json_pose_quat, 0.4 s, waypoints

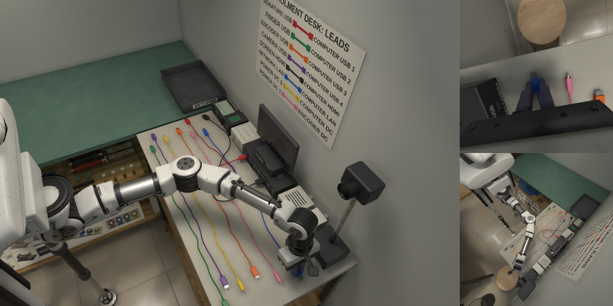R 798 -357 14, 0 -18 -98, -100 -1 0, 14. Base. Camera 444 -600 976, 30 59 -75, 89 -45 1
{"arm": {"position": [0.798, -0.357, 0.014], "rotation": [0.063, 0.708, -0.700, 0.063], "gripper": 0.014}, "base": [0.000, 0.000, 0.000]}

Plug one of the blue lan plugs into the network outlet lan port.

{"arm": {"position": [0.795, -0.356, 0.024], "rotation": [0.062, 0.709, -0.699, 0.063], "gripper": 0.000}, "base": [0.001, 0.000, -0.001]}
